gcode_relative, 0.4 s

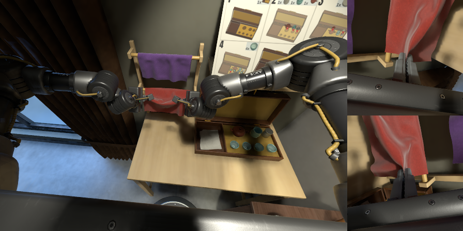R 596 -17 287, 75 28 -60, 63 -2 78, 2. L 602 196 289, 77 -12 -62, -63 2 -78, 2. Base. Head 5 52. Camera 126 6 758, 62 5 -78, 8 -100 0

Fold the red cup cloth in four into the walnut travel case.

T1 G91 G1 X-27.7 Y-0.7 Z-5.9 A1.4 B10.0 C0.8 S4.0
T2 G91 G1 X-25.6 Y-0.7 Z-5.3 A1.7 B9.9 C0.6 S4.3
